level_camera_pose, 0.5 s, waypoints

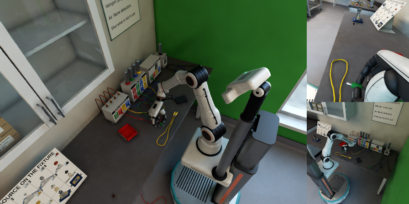R -24 1167 828, 24 93 -29, -78 1 -62, 0, tips 25 51 154, 26 80 156, 9 62 94, -14 58 84, -30 58 76. Base. Camera 2049, -5 73 68, 100 7 0
R494792457524593471422501438000t500500500i500500500m500500500r500500500l500500500 B500500500

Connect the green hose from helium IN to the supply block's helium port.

R481763456526592470408514464000t505531482i507471480m500502495r499503495l500501497
